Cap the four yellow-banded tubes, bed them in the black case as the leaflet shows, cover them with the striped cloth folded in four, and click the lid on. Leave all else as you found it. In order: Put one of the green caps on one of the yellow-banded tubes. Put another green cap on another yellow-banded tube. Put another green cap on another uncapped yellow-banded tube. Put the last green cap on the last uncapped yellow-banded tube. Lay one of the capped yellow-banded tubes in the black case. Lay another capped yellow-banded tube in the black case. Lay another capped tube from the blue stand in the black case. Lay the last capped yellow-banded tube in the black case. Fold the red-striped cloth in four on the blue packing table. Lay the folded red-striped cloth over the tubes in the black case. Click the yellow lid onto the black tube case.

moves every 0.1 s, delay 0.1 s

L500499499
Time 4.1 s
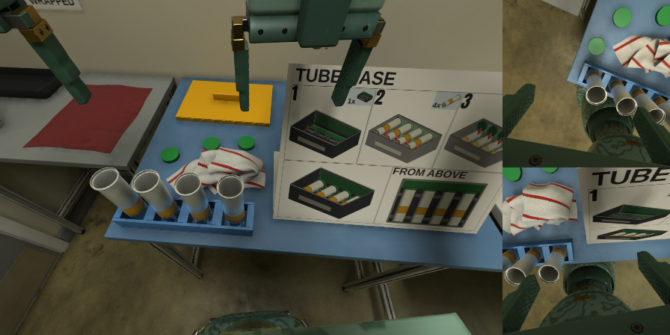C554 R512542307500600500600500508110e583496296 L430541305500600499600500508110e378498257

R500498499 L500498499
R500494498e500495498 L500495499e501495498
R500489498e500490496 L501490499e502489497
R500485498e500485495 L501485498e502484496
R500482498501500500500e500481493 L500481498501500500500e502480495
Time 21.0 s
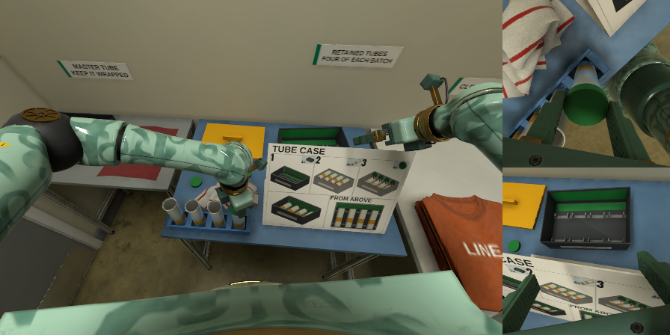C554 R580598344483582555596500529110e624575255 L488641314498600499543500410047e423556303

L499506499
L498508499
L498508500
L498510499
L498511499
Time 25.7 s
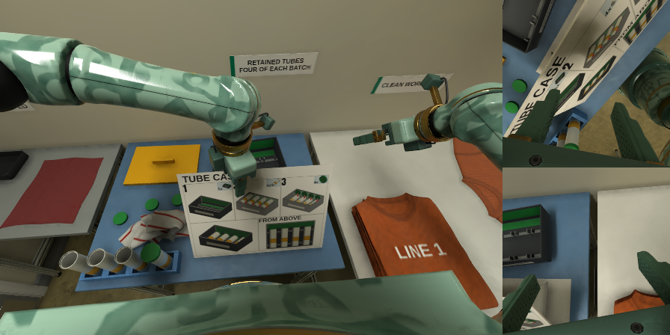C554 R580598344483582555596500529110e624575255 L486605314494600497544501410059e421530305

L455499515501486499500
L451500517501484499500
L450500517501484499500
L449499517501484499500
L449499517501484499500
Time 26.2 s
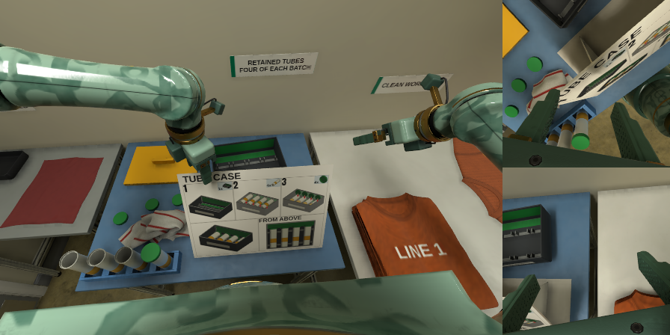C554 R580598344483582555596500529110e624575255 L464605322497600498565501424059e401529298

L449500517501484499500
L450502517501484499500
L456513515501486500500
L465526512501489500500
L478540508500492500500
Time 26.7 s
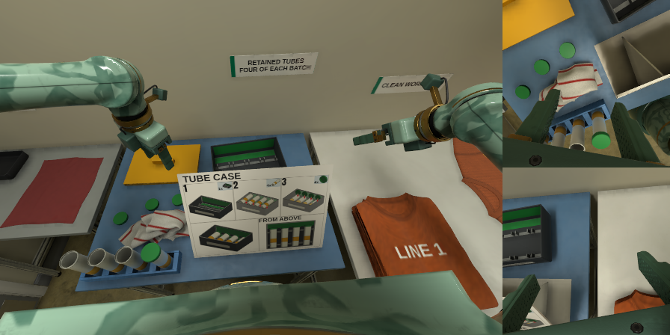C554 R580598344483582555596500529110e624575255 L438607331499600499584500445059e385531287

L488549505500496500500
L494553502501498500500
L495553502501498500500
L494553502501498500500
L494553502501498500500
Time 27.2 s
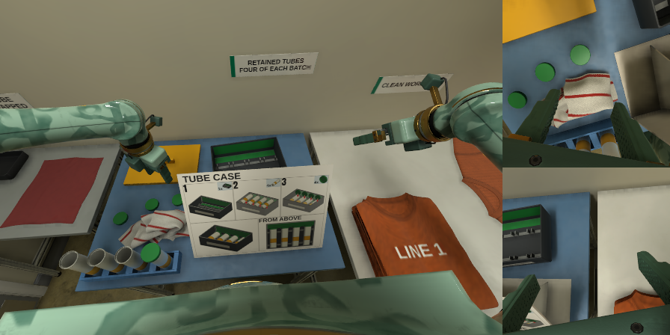C554 R580598344483582555596500529110e624575255 L430631334500600499588500453059e386545287

L495553502501498500500
L495550502501498499500
L497540501
L498528500501499500500
L500514500
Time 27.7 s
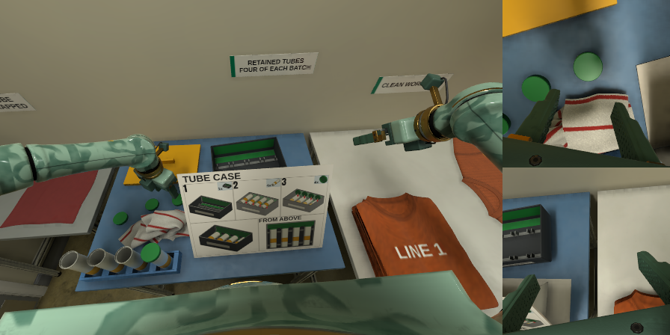C554 R580598344483582555596500529110e624575255 L427657335500600499590500456059e392561287

hold
hold
hold
L502510504500500500510
L504521508
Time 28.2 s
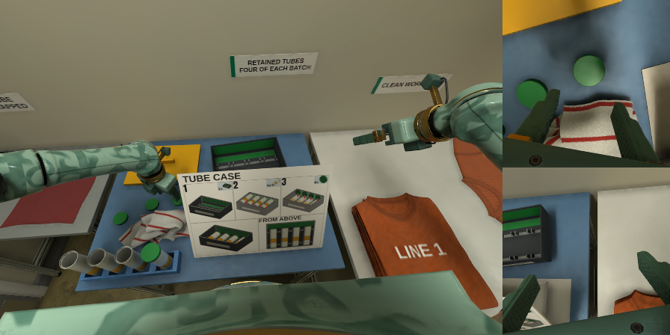C554 R580598344483582555596500529110e624575255 L426661335500600500590500457059e393563287

L506531509e525520507
L505534509e528522506
L503530505e525521502
L501522501
L500512500
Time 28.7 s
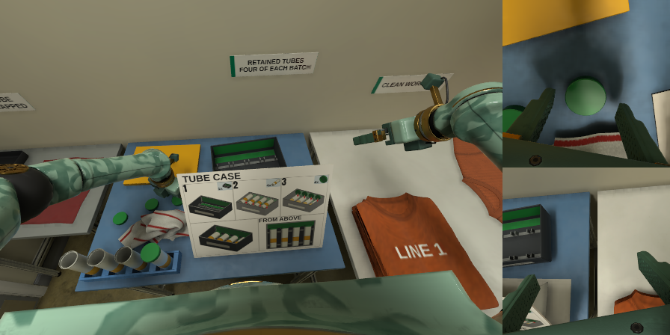C554 R580598344483582555596500529110e624575255 L428675339500600499590500457069e405573289

hold
hold
hold
L500500500500500500460
L500500499500500499460
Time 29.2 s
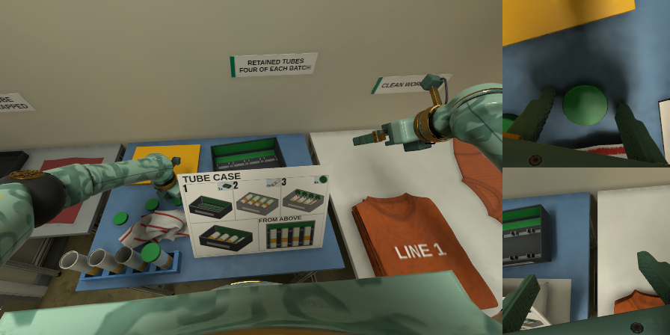C554 R580598344483582555596500529110e624575255 L428678339500600500590500456069e407576289

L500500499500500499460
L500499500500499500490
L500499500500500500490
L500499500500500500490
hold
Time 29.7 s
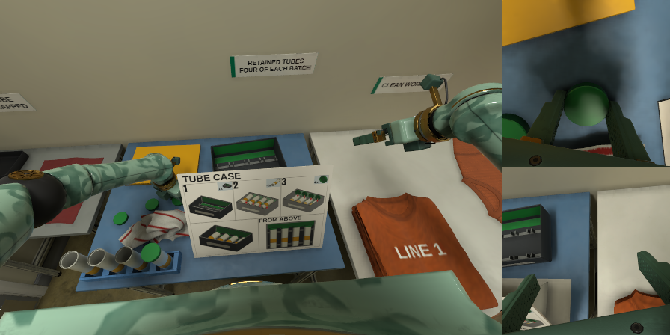C554 R580598344483582555596500529110e624575255 L429678339500600500590500457046e407576289

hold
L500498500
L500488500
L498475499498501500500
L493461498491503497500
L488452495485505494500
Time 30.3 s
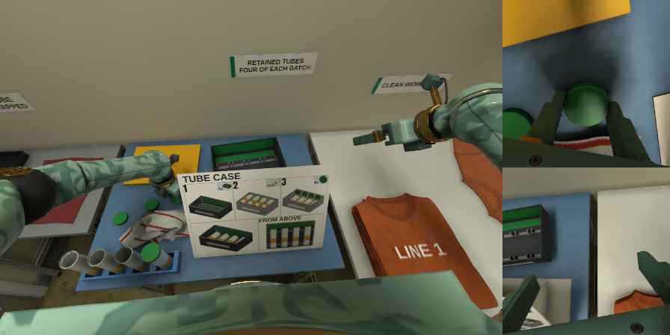C554 R580598344483582555596500529110e624575255 L428674339500600499590500457046e404572289

L486450486485510492500
L487454476489513491500e469474491
L489463472494513491500
L491472471498513493500
L492475467502515493500
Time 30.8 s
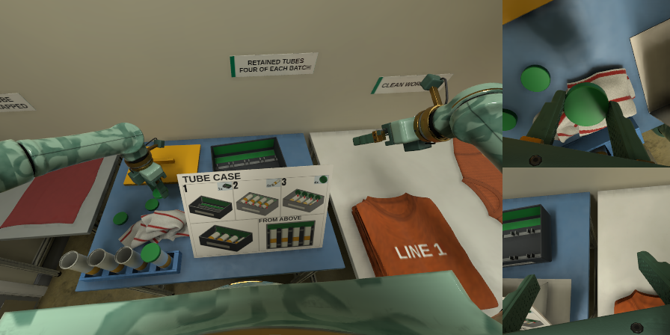C554 R580598344483582555596500529110e624575255 L422651331511597480580480444046e390560286

L491475460505518492500
L491476454508521493500
L491478451510524493500
L491480449512525494500
L491482449513525495500
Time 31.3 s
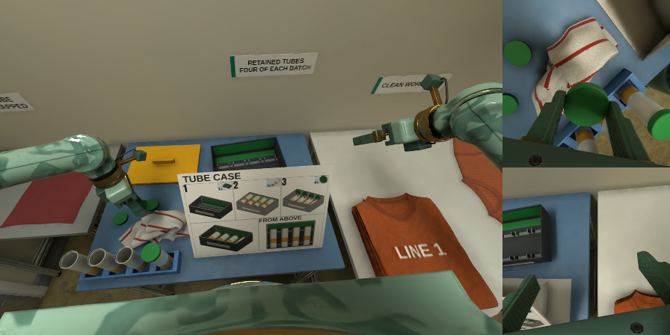C554 R580598344483582555596500529110e624575255 L418638310516598486554479419046e371552266

L492483448513525495500
L493484451512524495500
L494486460510520496500
L496490472507514497500
L499495485503507498500
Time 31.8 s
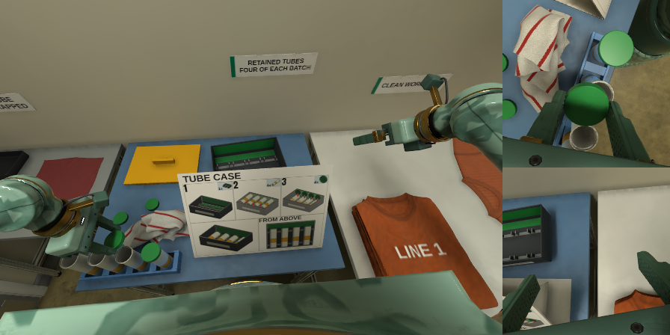C554 R580598344483582555596500529110e624575255 L414629286522597500514497401046e360543236

hold
L500500500500501500500
hold
hold
L500509499
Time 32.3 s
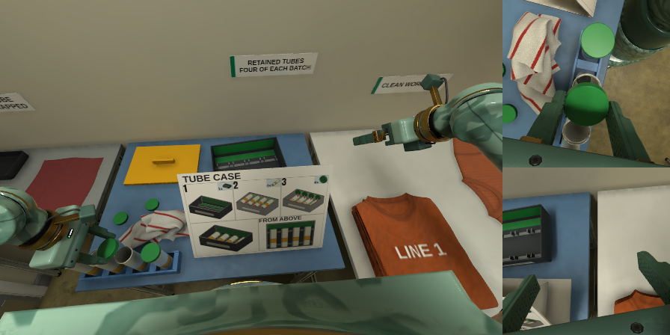C554 R580598344483582555596500529110e624575255 L414628282524597502507500400046e360541231

L501519499
L502523499
L502521499
L500516499
L501511499
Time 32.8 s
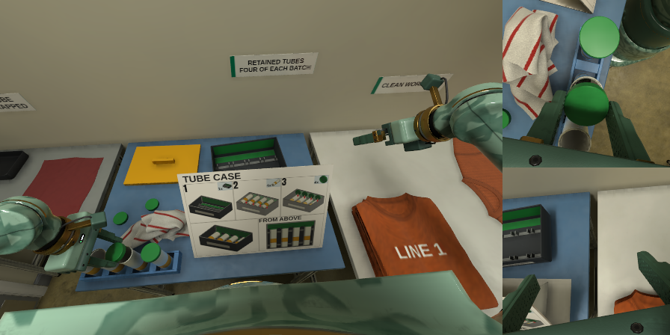C554 R580598344483582555596500529110e624575255 L414636281524597502507500400046e360544235

L503506500
L506502500500499502500
L505501500499500506500
L503502500499500511500
L502502500499500513500e504507520
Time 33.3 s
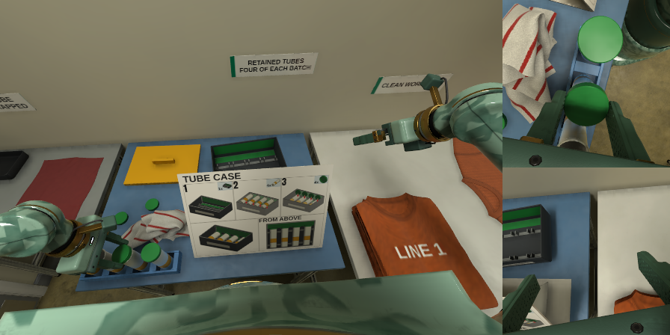C554 R580598344483582555596500529110e624575255 L416640281520598501508500400046e361547239

L501502500499500513500
L499503501500500510500
L499504500500500507500
L499506500500500504500
L499508500
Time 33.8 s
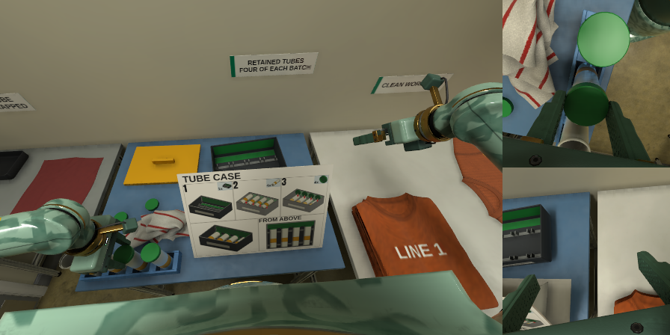C554 R580598344483582555596500529110e624575255 L416641281501600500507500400046e363550247

L499509499
L499511499
L498511499
L498511499
L499511499499499500500
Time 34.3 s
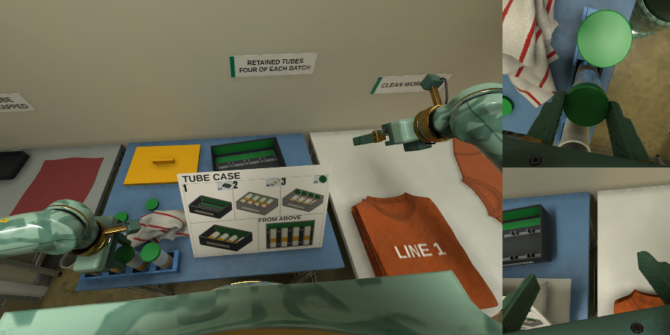C554 R580598344483582555596500529110e624575255 L416643282500600501507501400046e363551248

hold
L499510499
L499508499500500500512
L499501500
L500490502500499500500
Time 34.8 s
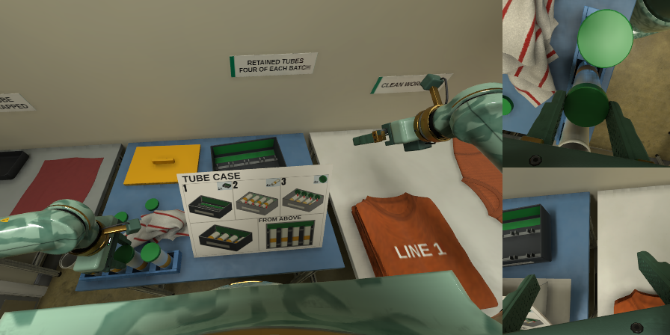C554 R580598344483582555596500529110e624575255 L416643282499600500508500400051e363551248

L499474509500494500500
L496469519500488500500
L491475532500480499500
L488484543500474499500
L487496548500471499500
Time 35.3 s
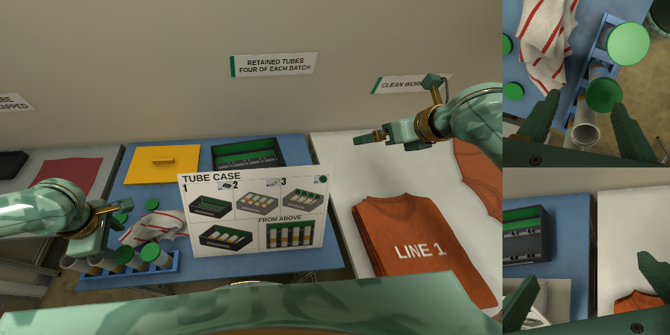C554 R580598344483582555596500529110e624575255 L414633289499600500524501403058e363548249

L488506547500471500500
L489518544500473500500e512508529
L490528540500475499500e514511528
L490536536500478499500
L491539532501480500500
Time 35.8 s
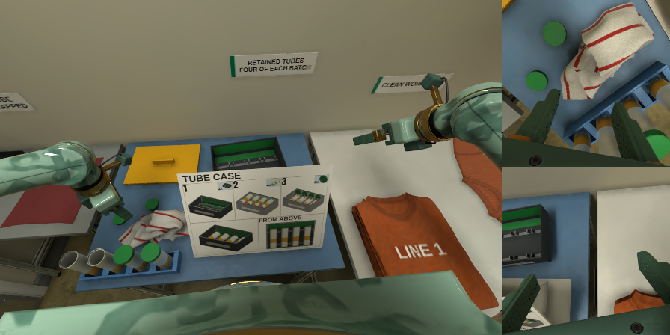C554 R580598344483582555596500529110e624575255 L408638313500600499568499427058e368551262

L492540530501481501500
L492539528501482500500
L494531522501486500500
L496521515501491500500
L498511507501495500500
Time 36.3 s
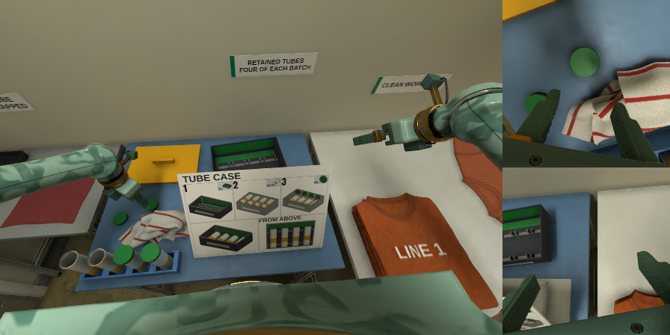C554 R580598344483582555596500529110e624575255 L403658328500600499588499453058e379562274

hold
L499501499
hold
L500502500500500501510
L502511503
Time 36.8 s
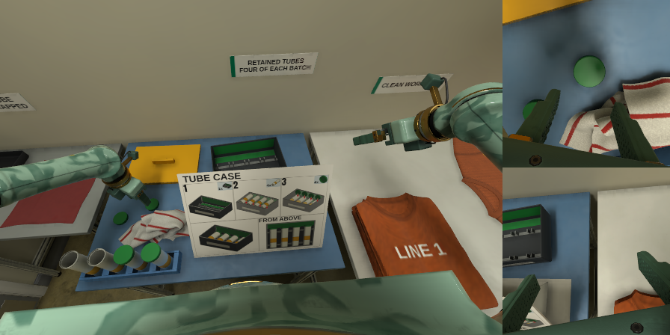C554 R580598344483582555596500529110e624575255 L403661330500600500590500457058e381564275

L504521506
L506530509
L506534509
L504531505
L502523502
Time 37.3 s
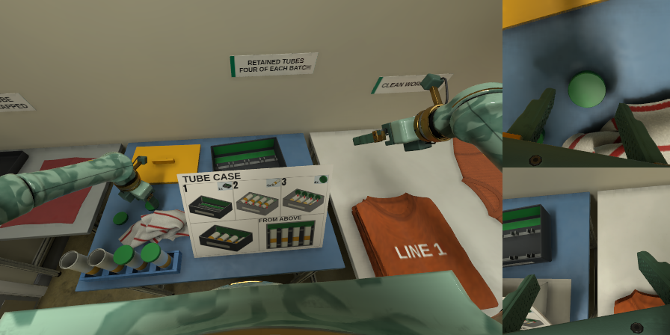C554 R580598344483582555596500529110e624575255 L405672334500600499590500457068e390572279

L500511501
L500504500
hold
hold
L500499500500500500460
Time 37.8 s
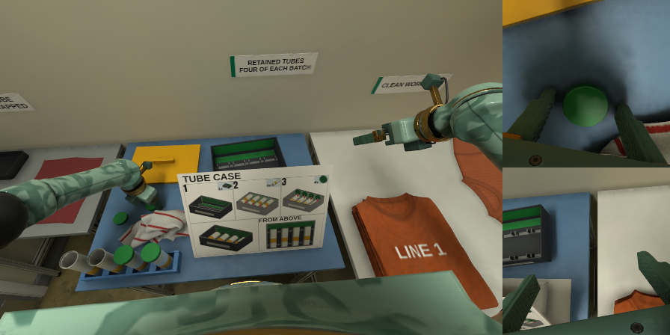C554 R580598344483582555596500529110e624575255 L405679334500600500590500457068e395577280

L500499500500500499460
L500499500500500499460
L500500499500500500490
L500500499500500500490
L500500500500500500490
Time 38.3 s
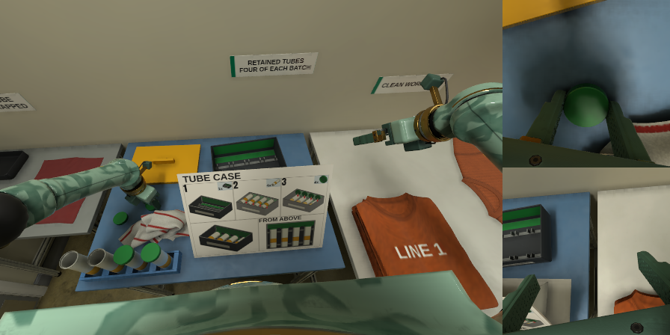C554 R580598344483582555596500529110e624575255 L405679334500600500590500457047e395577280

hold
hold
L500498499
L500488499
L498477499501502500500e482482497
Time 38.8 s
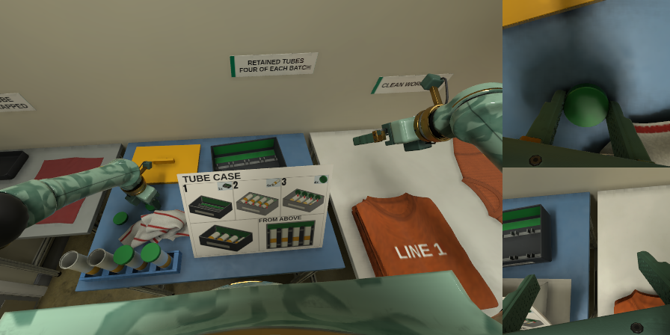C554 R580598344483582555596500529110e624575255 L405678334500600500590500457047e395577280

L494465496505506499500e468473488
L490456491508511497500e458469476
L488453484509515495500e456468466
L488455478507517495500
L489460472503517497500
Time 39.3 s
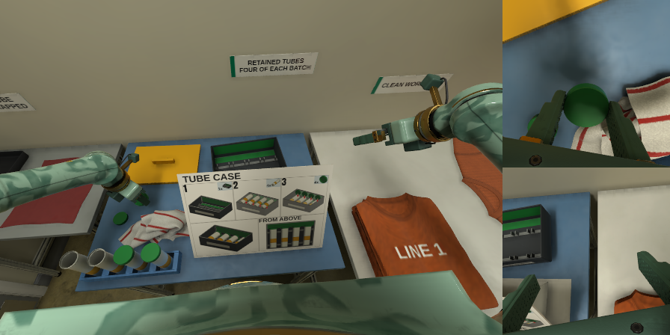C554 R580598344483582555596500529110e624575255 L402660331504599510583502445047e378563271

L491465470500516498500
L494472470498514498500
L495476471497512499500
L495476466497515499500
L496475459498519498500
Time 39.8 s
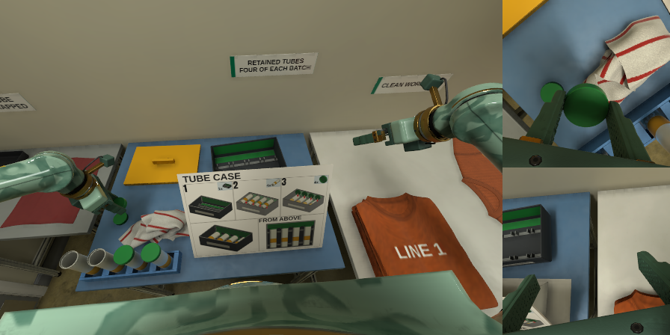C554 R580598344483582555596500529110e624575255 L398644317511599510567500426047e366552255

L497476454500523497500
L499479451501525496500
L501483449502527495500
L502486451502526495500
L502489460502521496500
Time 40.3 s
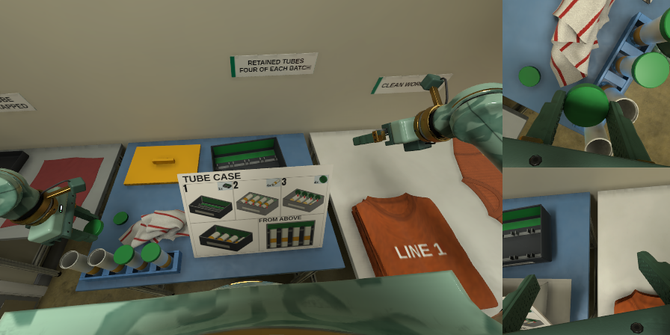C554 R580598344483582555596500529110e624575255 L397631293519598504531498405047e360542234

L501493472502515497500
L501497485501509498500
L500499495
hold
hold
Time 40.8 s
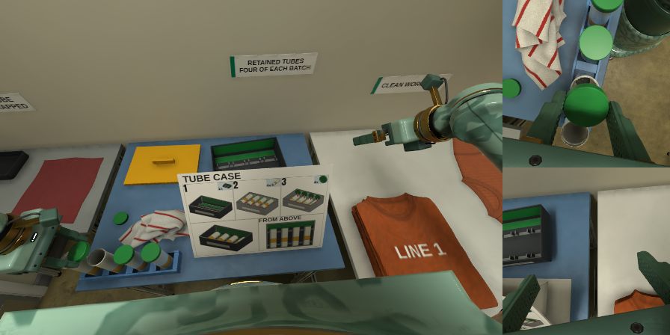C554 R580598344483582555596500529110e624575255 L398628280524597502508500400047e360537223

L500510500
L500519500
L500523501
L501521501
L501516500
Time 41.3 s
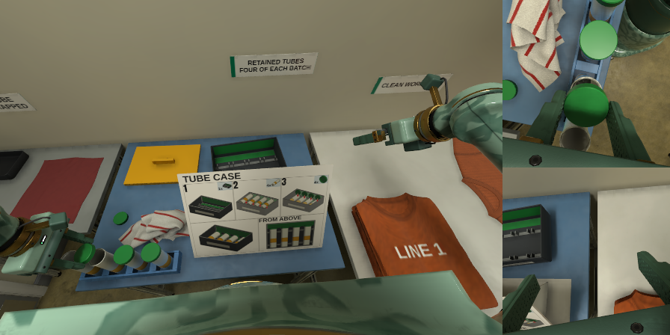C554 R580598344483582555596500529110e624575255 L398634280524597502507500400047e360539226

L501511499
L503506500500500501500
L506502500500500502500
L505501500499500506500
L503502500499500510500
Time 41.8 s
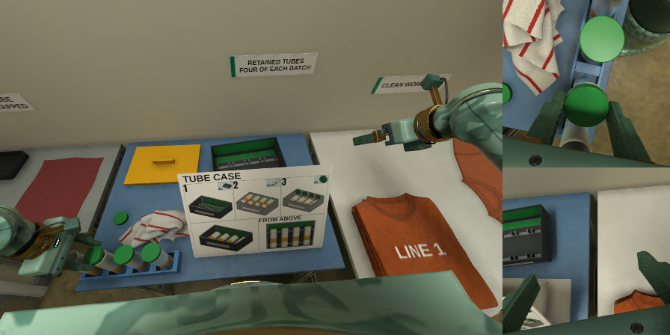C554 R580598344483582555596500529110e624575255 L399640280523597502507500400047e360542230

L501502500499500513500
L500502500499500513500
L500504500499500511500
L499505500500500508500
L499506500
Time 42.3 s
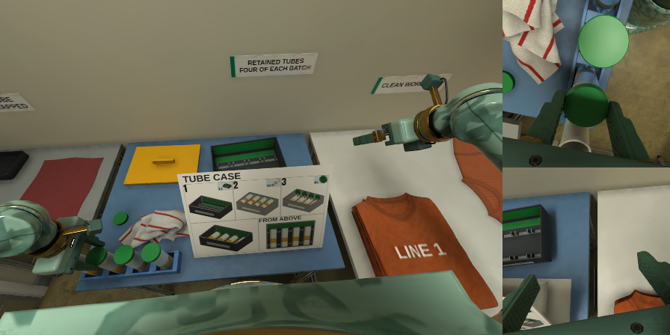C554 R580598344483582555596500529110e624575255 L400641280503600500507500400047e360545235

L499507499
L499510500
L498512500
L499512500
hold
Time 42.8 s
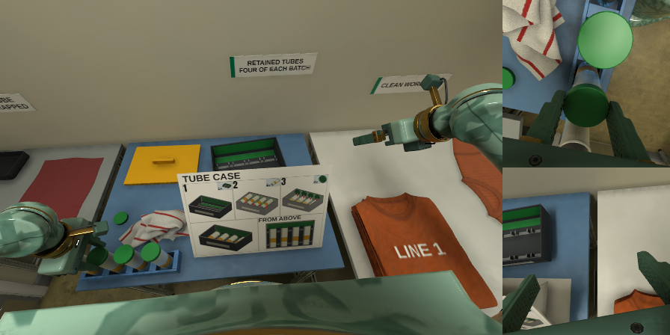C554 R580598344483582555596500529110e624575255 L399643281499600500507500400047e360546237

hold
hold
L500496500500500500512
L500486503499500501500
L504474514493503503500
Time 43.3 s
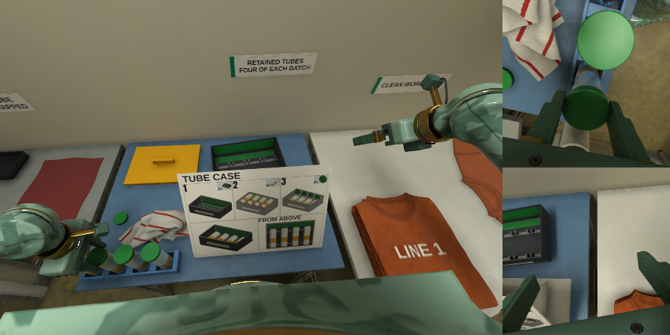C554 R580598344483582555596500529110e624575255 L399643280499600500508500400048e360546236

L509470524487506507500e506503539
L513473535481508510500
L514478543478509512500
L515481546476510512500
L515481546476510512500
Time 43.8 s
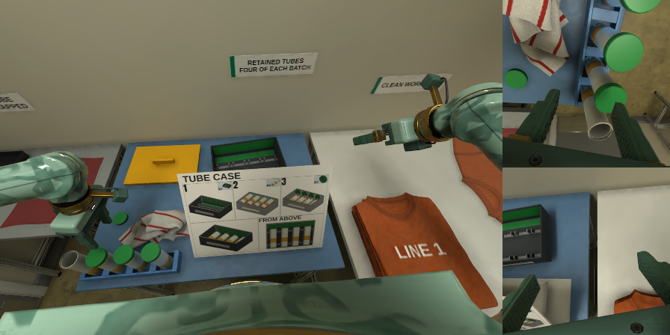C554 R580598344483582555596500528110e624575255 L403631294485596477499477403059e366549259

L512483548478509511500
L507487548482507508500
L496497543491501500500
L485509536501495493500
L476518525508490489500
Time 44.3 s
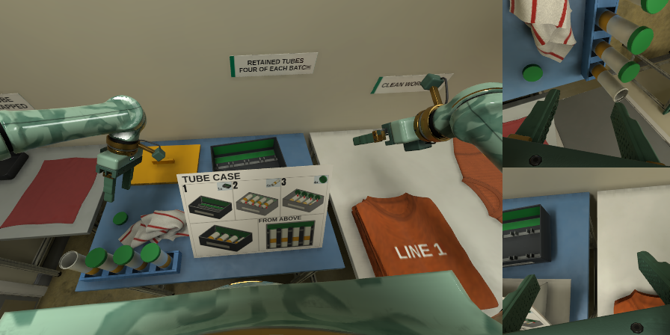C554 R580598344483582555596500528110e624575254 L407624319468580449493445417059e390549290

L472523516513487489500
L469530508517482491500
L466537502520478493500
L465541494521475497500
L466542488521474501500
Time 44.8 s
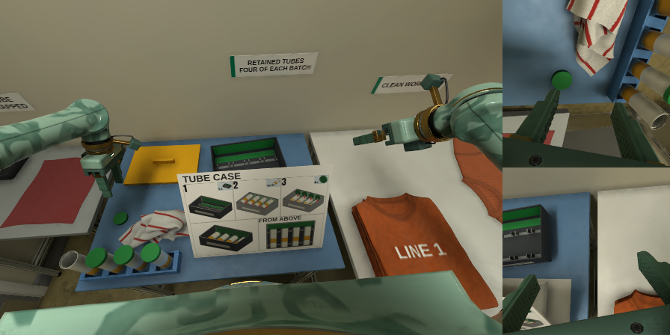C554 R580598344483582555596500529110e624575255 L393638327494593464510464407059e384558281

L467541485520473502500
L469538485519474502500
L475531487515480502500
L482522491511486502500
L490511495507492501500
